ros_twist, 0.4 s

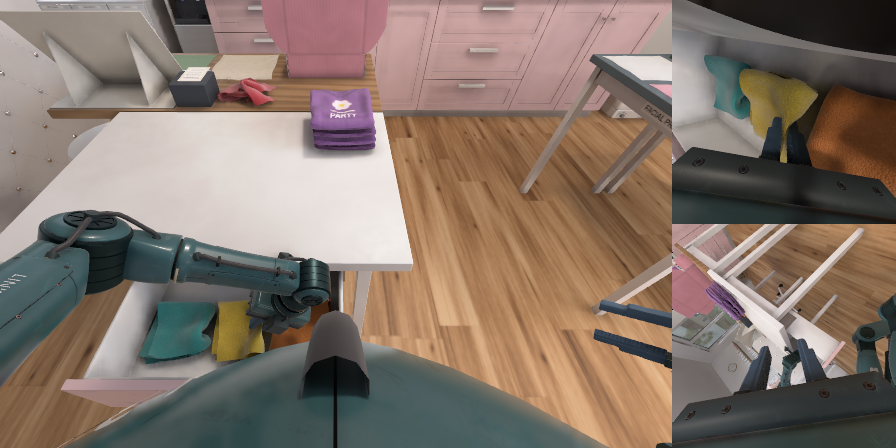R 284 -405 865, 57 70 -43, -61 1 -79, 37. L 355 162 690, -1 59 -81, -1 -81 -59, 9. Base. Head 0 49. Camera 107 0 1290, 66 0 -75, 0 -100 0

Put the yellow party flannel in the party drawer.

right_twist: {linear: {x: 0.000, y: 0.000, z: 0.000}, angular: {x: 0.00, y: 0.00, z: 0.00}}
right_gripper: {position: 0.037}
left_twist: {linear: {x: 0.001, y: -0.015, z: -0.037}, angular: {x: 0.06, y: -0.01, z: 0.00}}
left_gripper: {position: 0.005}
cmd_vel: {linear: {x: 0.000, y: 0.000}, angular: {z: 0.000}}
head: {pan: 0.00, tilt: 0.00}
